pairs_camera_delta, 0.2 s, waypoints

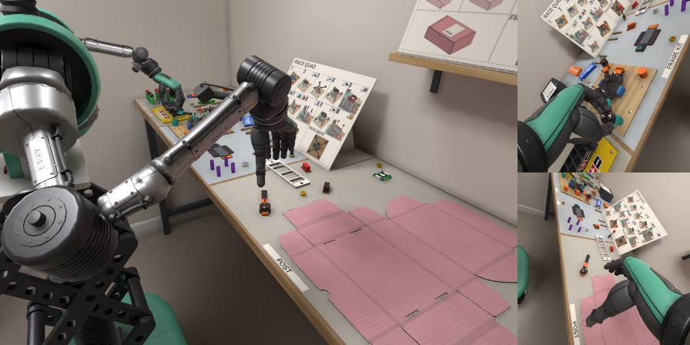R 15 -12 684, 1 88 47, 19 -47 86, 96, tips 15 -12 123, 21 106 124, 4 106 125, -13 107 122, -28 104 102. L -344 -261 1371, 1 89 46, -100 -2 5, 22, tips 16 -26 124, 24 -62 125, 6 -63 125, -10 -43 58, -21 -41 53. Base. Camera 494, -1 -88 -47

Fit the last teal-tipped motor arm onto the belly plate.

R: position x=+0 y=+0 z=+0 thumb thumb_x=+0 thumb_y=+0 thumb_z=+0 index index_x=+0 index_y=+0 index_z=+0 | L: position x=+0 y=+1 z=+1 rotation rx=-0.2 ry=+0.1 rz=-0.1 grip=-15 thumb thumb_x=+0 thumb_y=-6 thumb_z=-1 index index_x=-1 index_y=+3 index_z=-1 middle middle_x=+0 middle_y=+4 middle_z=-1 ring ring_x=+0 ring_y=+0 ring_z=+0 little little_x=+0 little_y=+0 little_z=+0 | base forward=+0 left=+0 turn_left=+0.0
